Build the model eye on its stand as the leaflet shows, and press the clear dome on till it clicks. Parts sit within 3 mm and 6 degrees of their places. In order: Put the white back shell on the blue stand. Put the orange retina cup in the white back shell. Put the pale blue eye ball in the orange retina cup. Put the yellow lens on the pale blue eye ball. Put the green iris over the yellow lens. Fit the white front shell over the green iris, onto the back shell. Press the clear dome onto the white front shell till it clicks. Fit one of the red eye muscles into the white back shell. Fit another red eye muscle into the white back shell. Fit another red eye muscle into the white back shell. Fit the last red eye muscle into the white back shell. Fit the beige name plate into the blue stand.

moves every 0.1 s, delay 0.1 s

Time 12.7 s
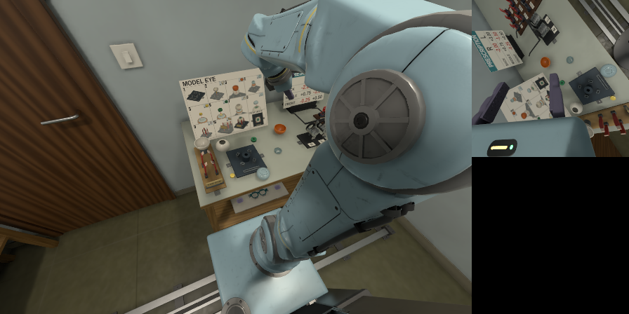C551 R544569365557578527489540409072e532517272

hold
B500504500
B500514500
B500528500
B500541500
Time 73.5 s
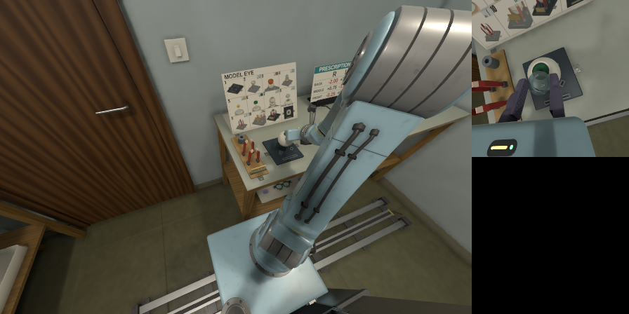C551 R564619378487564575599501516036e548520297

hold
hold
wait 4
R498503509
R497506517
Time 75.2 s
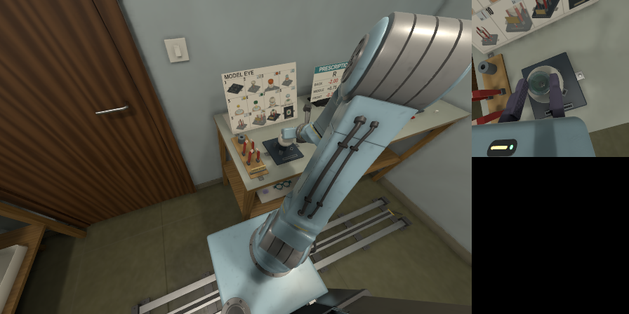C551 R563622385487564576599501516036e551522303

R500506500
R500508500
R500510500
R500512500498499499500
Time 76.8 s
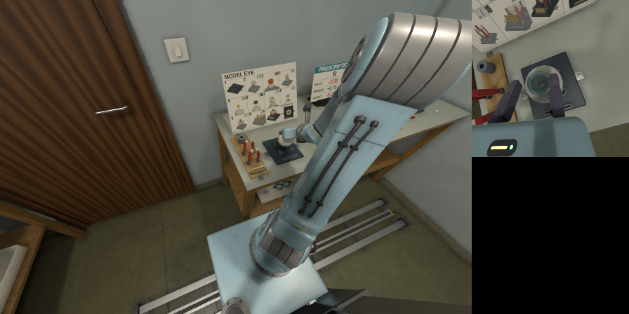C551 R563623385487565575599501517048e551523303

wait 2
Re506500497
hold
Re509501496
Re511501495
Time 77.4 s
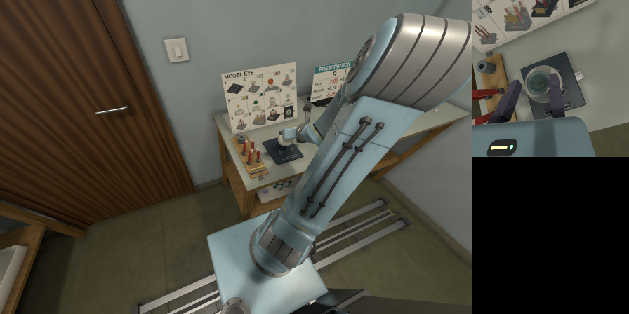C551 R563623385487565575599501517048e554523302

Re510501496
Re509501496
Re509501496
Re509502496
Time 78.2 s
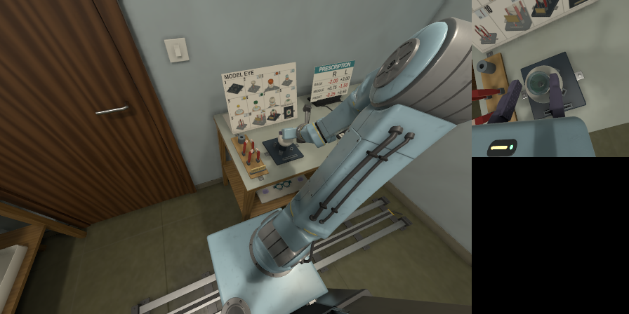C551 R563622384487565575599501517048e561524299

R494481496496507500500
R483483489491516500500
R479488485489520500500
R481493486488519500500
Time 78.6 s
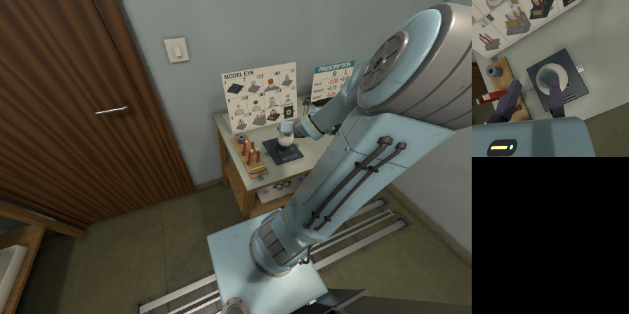C551 R558615380501573569600502497048e546519290

R486497490489518501500
R486498490489519502490
R481499487486523504500
R478500485484527506500
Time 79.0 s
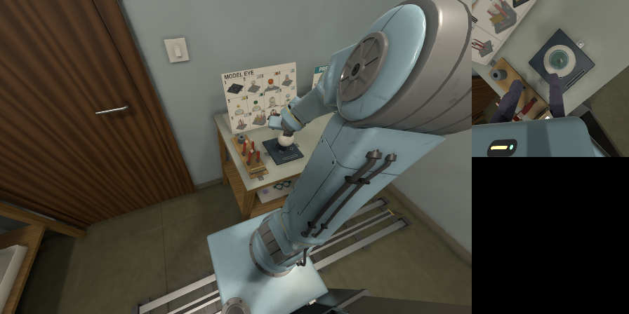C551 R552614376515583554596501470042e541518287

R479501484484528508500
R480504483485529509500
R480508484486529511500
R478512483487529513500
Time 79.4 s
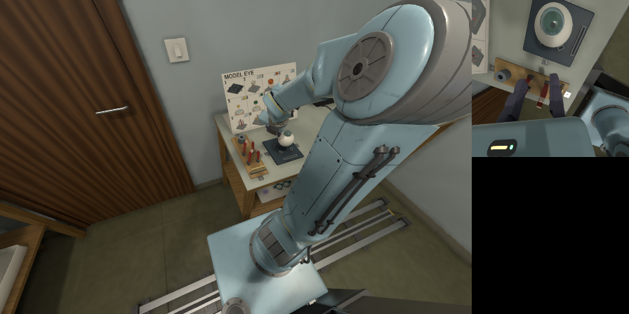C551 R542615369521595525574501433038e542518290

R477514482489528513500
R477515482491526513500e513505513
R479515484494520510500e510503509
R484512487497512507500
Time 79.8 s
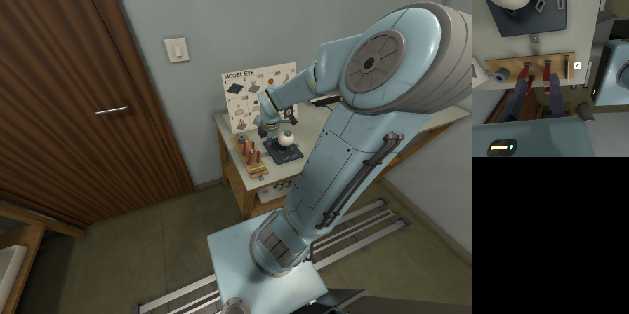C551 R531621360507600502538500408038e549521298

R490507493499506504500
R497503497
R499501499
hold
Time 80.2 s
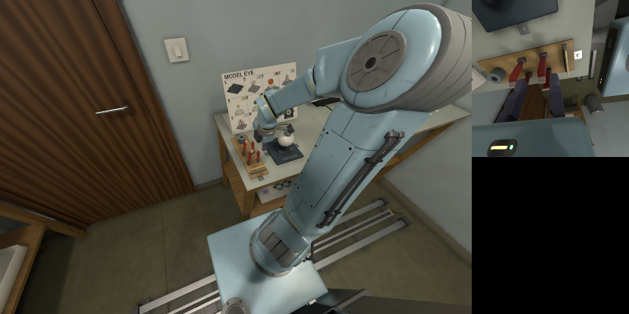C551 R529623358503600501533500406038e549521298

hold
hold
hold
R497508504
R494516507501500499500
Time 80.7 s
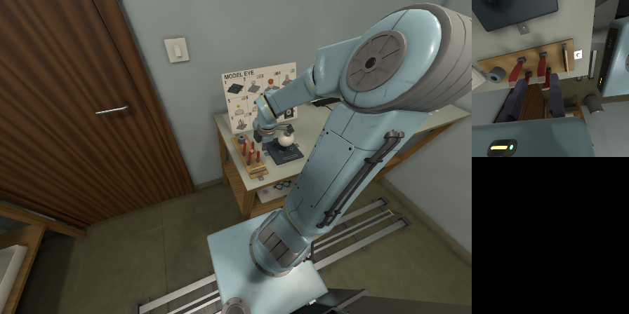C551 R528624359503600501533500406038e549521299

R496521506
R499522502
R500517500
R500512500
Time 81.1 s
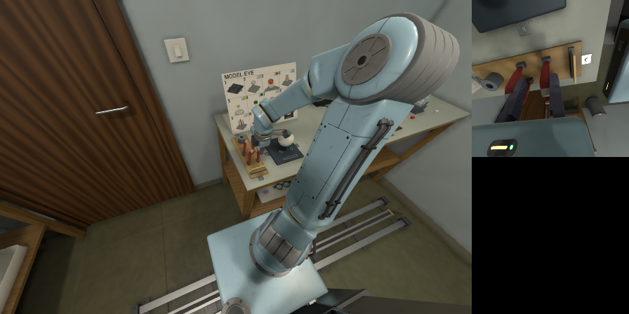C551 R527633360504600502533500406038e552524307

R500506501
R500501502
hold
hold
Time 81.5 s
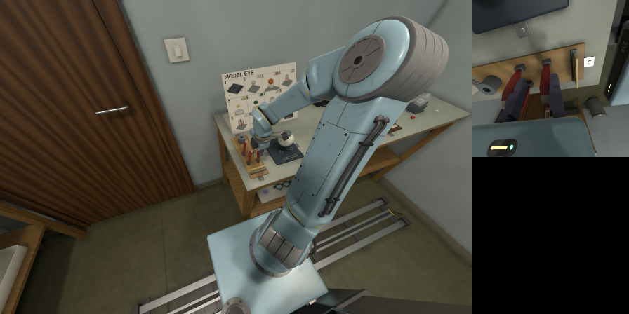C551 R527635361504600502533501406038e553525310

R500500501500500500474
hold
R500500500
hold
hold
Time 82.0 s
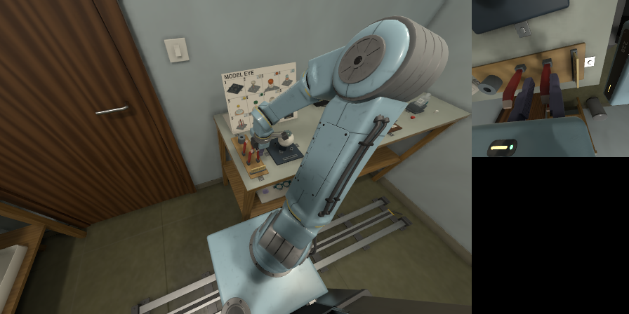C551 R527635361504600502533501406016e553525310

hold
hold
R500500500500500500495
hold
hold
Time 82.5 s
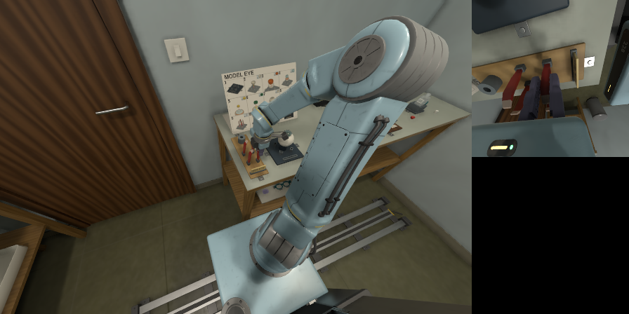C551 R527635361504600502533501406015e553525310

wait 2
R500490500
R500480502
R507479511500496500500
R515485524499492501500
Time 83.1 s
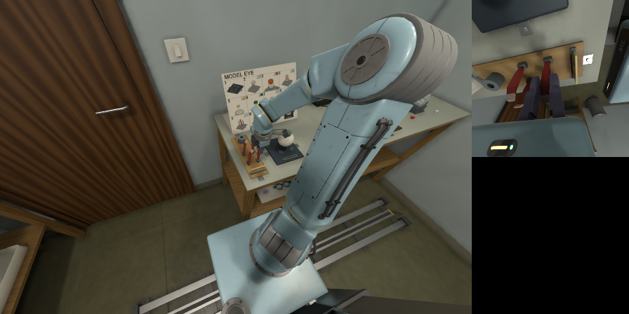C551 R527629362504600502534501406015e553524307

R522491535499487501500
R525494540499483501500
R525496540500482501500
R524497538500482500500e526520522
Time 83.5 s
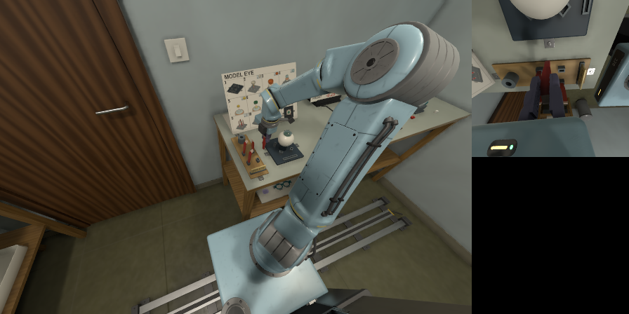C551 R535625375502600502550500414015e560528312

R523497535499482500500e524520521
R526497535499481501500e522520520
R529497532500481501500e520519518
R532499527500482500500e520518514
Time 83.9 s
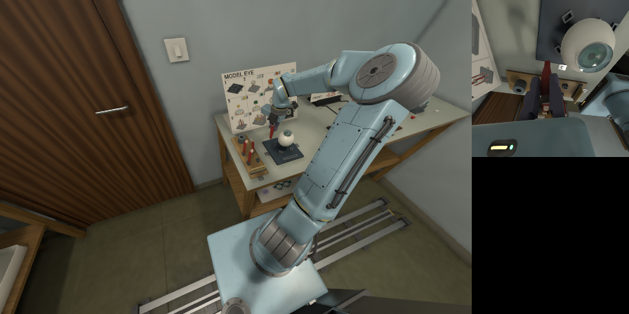C551 R548624393500600501575500434015e573539323

R535503515499483500500
R534506501499486500500
R526508488500490500500
R515510483500493500500
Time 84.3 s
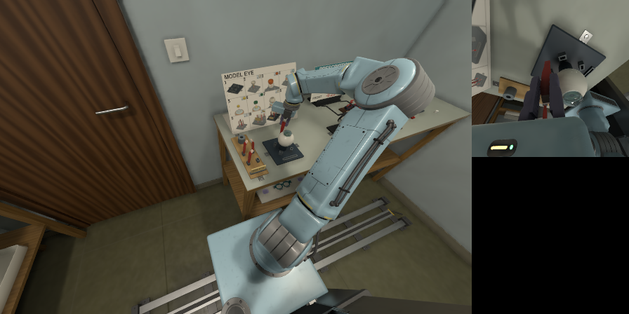C551 R561625398500600500587500451015e579543325

R507507487
R503503494500499500500
hold
hold
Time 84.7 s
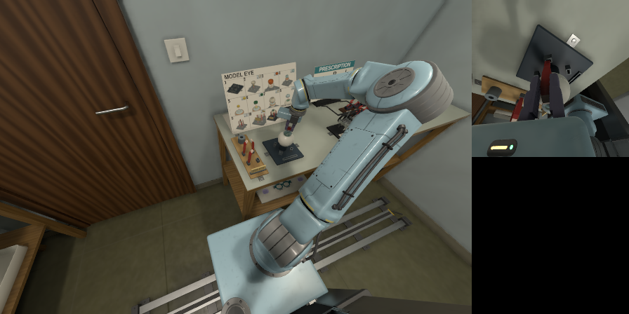C551 R566628393500600500590500457015e583542320

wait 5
R500501500
R500502499499500500500
R499503499499500501500
R499504500
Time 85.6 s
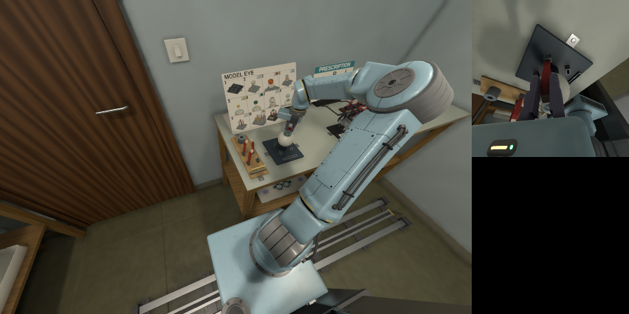C551 R565628392500600500590500457015e583542321

R500505500
R500506500
R500506500
R500505500
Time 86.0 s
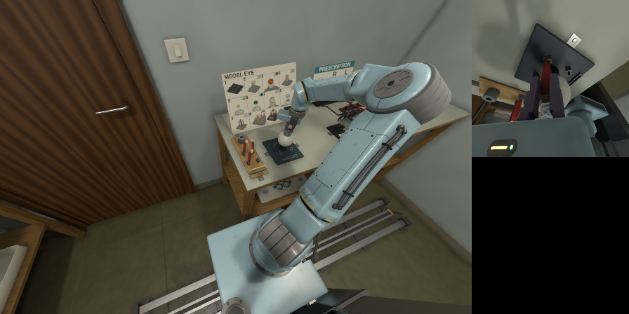C551 R565631392499600499590501457015e583543322

R500505500
R500506500
R500506500
hold
